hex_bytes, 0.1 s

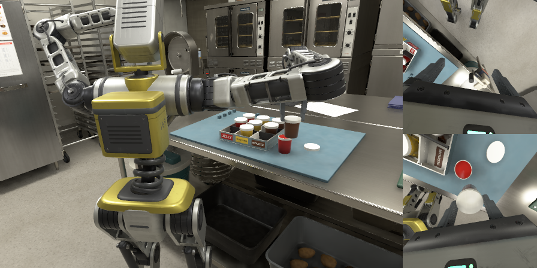R 305 292 877, 0 100 -1, 100 0 -6, 58. L -264 118 1026, 0 100 0, -99 0 16, 110. Base. Camera 465, -2 36 93, 100 6 0

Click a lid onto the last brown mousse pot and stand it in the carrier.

8EE75C7F9800800800902800800800800800800000800800800
